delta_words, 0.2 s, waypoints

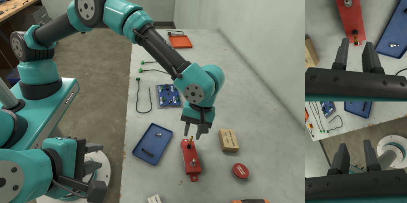R -131 354 184, 40 70 59, -5 66 -75, 30. L 143 467 333, -9 97 -24, -94 0 34, 28. Camera 565, 1 70 72, 100 -2 0

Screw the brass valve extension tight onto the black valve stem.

R right 0 L left 28 up 61 away 21 tipaway 0 open 20
